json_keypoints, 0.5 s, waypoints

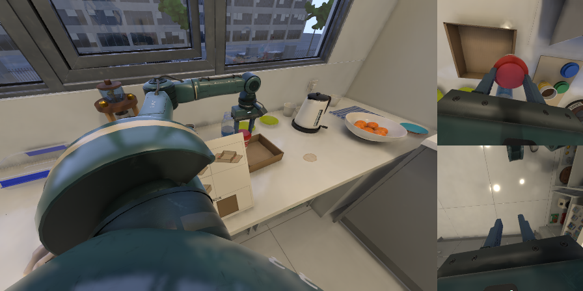R 378 -228 205, 1 0 -100, 0 100 0, 34. L 434 486 191, 0 0 -100, -98 20 0, 57. Base. Head 60 40. Camera 71 74 562, 38 66 -64, 87 -50 0
{"right": {"points": [377.6, -227.4, 325.3, 378.4, -254.6, 205.4, 378.3, -200.6, 205.3]}, "left": {"points": [434.0, 486.2, 311.3, 396.3, 493.4, 191.4, 471.4, 478.1, 191.3]}, "base": [0.0, 0.0, 0.000], "head": [1.051, 0.699]}

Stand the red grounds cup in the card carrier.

{"right": {"points": [377.8, -227.5, 325.7, 378.7, -254.6, 205.7, 378.5, -200.7, 205.6]}, "left": {"points": [474.7, 445.4, 309.3, 439.7, 444.4, 189.2, 510.4, 444.7, 189.4]}, "base": [0.1, -0.1, 0.000]}
